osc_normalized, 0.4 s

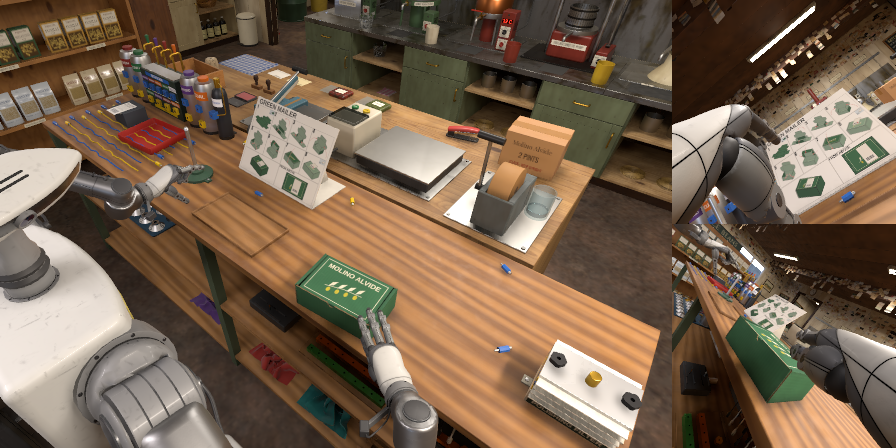R 475 -324 73, 33 41 -85, 54 66 53, 38, tips 30 105 101, 29 152 109, 5 166 110, -19 156 105. L 575 458 171, 77 0 -64, -64 0 -77, 73, tips 9 10 133, 16 -112 134, 6 -47 80, -11 -43 71. Base. Camera 28 -576 935, 59 48 -65, 63 -77 0

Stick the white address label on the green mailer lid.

[0.000, 0.000, 0.000, 0.000, 0.000, 0.000, 0.27, 0.000, 0.000, 0.000, 0.000, 0.000, 0.000, 0.000, 0.000, 0.000, 0.000, 0.000, 0.000, 0.000, 0.000, 0.000, 0.000, 0.000, 0.000, -0.42, 0.000, 0.000, 0.000, 0.000, 0.000, 0.000, 0.000, 0.000, 0.000, 0.000, 0.000, 0.000, 0.022, 0.673, -0.005]
